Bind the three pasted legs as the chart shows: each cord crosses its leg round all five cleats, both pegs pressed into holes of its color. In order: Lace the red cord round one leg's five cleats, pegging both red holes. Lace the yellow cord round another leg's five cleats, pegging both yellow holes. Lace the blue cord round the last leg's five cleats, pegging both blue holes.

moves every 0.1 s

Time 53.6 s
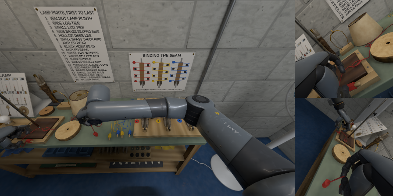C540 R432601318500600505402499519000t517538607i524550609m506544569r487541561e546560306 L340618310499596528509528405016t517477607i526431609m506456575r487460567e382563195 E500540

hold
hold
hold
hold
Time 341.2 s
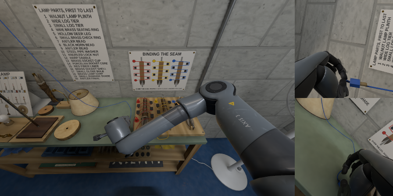C540 R469621322505600505481496598003t517532607i525560609m506544575r487540566e560546308 L365465356449550570462560429000t517461608i524451609m506456569r487459561e386535270 E500540

R507493513498469500500e536483496
R507494513499468500500e531487494
R506497511499470500500e527489494
R504500508499476500500
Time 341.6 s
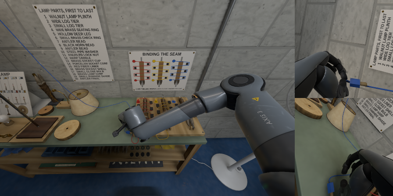C540 R472619327503600505439498579004t517532607i525560609m506544575r487540566e573540305 L365465357449550570462560429000t517461608i524451609m506456569r487459561e386535270 E500540

R502501505499483500500
R501501502499491500500
R500500501
hold
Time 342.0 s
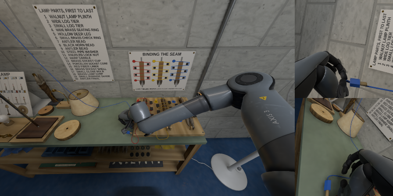C540 R472619329502600505423499564004t517532607i525560609m506544575r487540566e575538305 L365466357449550570462560429000t517461608i524451609m506456569r487459561e386535270 E500540

hold
R499501499500495500500
R498502499500488500500
R498502499500481500500
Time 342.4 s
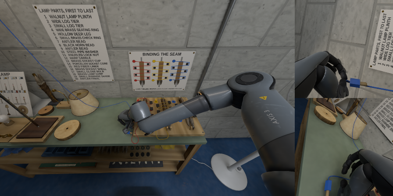C540 R472619329502600505420499560004t517532607i525560609m506544575r487540566e575538305 L365466356449550570462560429000t517461608i524451609m506456569r487459561e386535270 E500540

R497503498499476500500e493484499
R496504498499474500500
R495503498500475500500
R496502498500480500500e474467496
